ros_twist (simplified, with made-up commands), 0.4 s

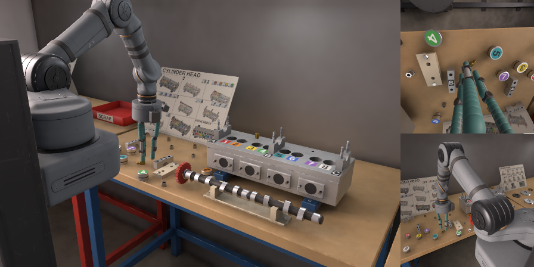R 494 204 857, -4 5 -100, -64 76 6, 28. Base. Camera -318 -641 1359, 75 56 -34, 60 -80 0

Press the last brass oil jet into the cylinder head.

twist: {linear: {x: 0.001, y: 0.001, z: -0.042}, angular: {x: 0.00, y: 0.03, z: 0.07}}
gripper: {position: 0.008}
cmd_vel: {linear: {x: 0.000, y: 0.000}, angular: {z: 0.000}}
